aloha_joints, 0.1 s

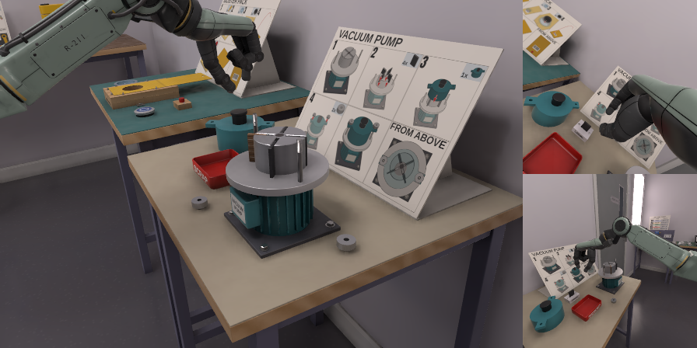R joints 2 13 104 13 -63 -11, 712 52 212, 31 11 -94, 93 16 32, 12, tips 20 33 149, 21 74 150, 8 53 90, -13 49 80. Torso joints 737. Base. Camera 344 -696 405, 43 79 -44, 86 -50 -6
[0.026, 0.231, 1.820, 0.234, -1.100, -0.189, 0.10, 0.020, 0.033, 0.149, 0.021, 0.074, 0.150, 0.008, 0.053, 0.090, -0.013, 0.049, 0.080, 0.737, 0.000, 0.000, 0.000]

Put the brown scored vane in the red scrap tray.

[0.074, 0.216, 1.862, 0.264, -1.143, -0.324, 0.04, 0.020, 0.039, 0.147, 0.022, 0.064, 0.148, 0.008, 0.053, 0.089, -0.013, 0.048, 0.079, 0.737, 0.000, 0.000, 0.000]
